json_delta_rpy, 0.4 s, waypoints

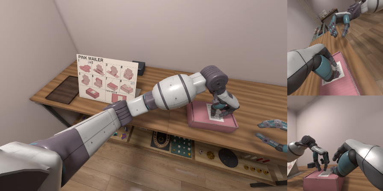R 495 -437 161, 42 81 -40, 75 -6 66, 22, tips 22 37 153, 30 79 155, 6 79 154. L 580 -290 114, 0 -1 -100, -13 99 -1, 8, tips 21 -38 153, 23 -79 155, 9 -54 93. Base. Head 14 49. Camera 166 18 636, 64 16 -75, 25 -97 0

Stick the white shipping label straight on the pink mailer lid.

{"right": {"position": {"x": -0.8, "y": 1.3, "z": 0.6}, "rotation": {"roll": -0.1, "pitch": 0.0, "yaw": 0.0}, "grip": 0.19, "thumb": {"thumb_x": -0.2, "thumb_y": 0.0, "thumb_z": -0.1}, "index": {"index_x": 0.0, "index_y": 0.4, "index_z": 0.0}, "middle": {"middle_x": 0.0, "middle_y": 0.1, "middle_z": 0.0}}, "left": {"position": {"x": -34.4, "y": 105.6, "z": 38.3}, "rotation": {"roll": -8.8, "pitch": -2.0, "yaw": 17.3}, "thumb": {"thumb_x": -0.4, "thumb_y": -0.6, "thumb_z": 0.0}, "index": {"index_x": -0.2, "index_y": 0.0, "index_z": 0.0}, "middle": {"middle_x": 0.0, "middle_y": 0.0, "middle_z": 0.1}}, "base": {"forward": -0.1, "left": 0.0, "turn_left": 0.0}}
